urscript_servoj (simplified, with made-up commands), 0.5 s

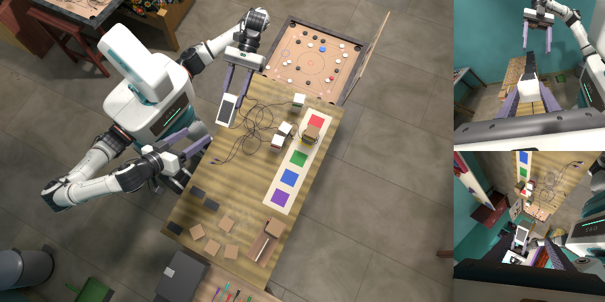R joints 152 46 -111 91 -8 68 113, 366 -43 521, 2 86 -50, -90 -20 -38, 84. L joints 120 62 -63 103 -43 77 -15, 369 130 497, 26 -83 -50, -96 -26 -8, 48. Torso joints 333. Base. Camera 719 -214 1416, -26 20 -95, 77 64 -7
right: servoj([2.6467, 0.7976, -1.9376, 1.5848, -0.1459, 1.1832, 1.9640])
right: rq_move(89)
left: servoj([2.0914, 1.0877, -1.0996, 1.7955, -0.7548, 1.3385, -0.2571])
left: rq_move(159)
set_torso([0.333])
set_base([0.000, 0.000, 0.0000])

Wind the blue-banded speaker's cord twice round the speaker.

right: servoj([2.6488, 1.0300, -1.8456, 1.4882, -0.0475, 1.3172, 1.9268])
left: servoj([2.0689, 0.9323, -1.0381, 1.5571, -0.5720, 1.2343, -0.1655])
left: rq_move(178)
set_base([0.000, 0.000, -0.0001])
